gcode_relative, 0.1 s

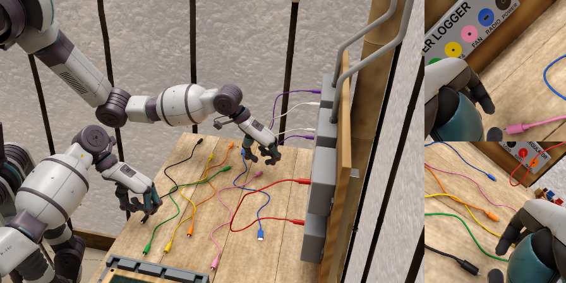R 381 -108 48, 4 -12 -99, 94 -32 8, 12, tips 24 35 133, 26 81 135, 9 55 93. L 755 167 44, 10 7 -99, -92 39 -6, 12, tips 24 -35 133, 26 -81 135, 9 -55 93. Base. Camera 602 -1046 872, -1 85 -52, 100 2 0

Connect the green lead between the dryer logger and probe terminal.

T1 G91 G1 X0.0 Y0.0 Z0.0 A0.0 B0.0 C0.0 S11.8
T2 G91 G1 X0.0 Y0.0 Z0.0 A0.0 B0.0 C0.0 S11.9
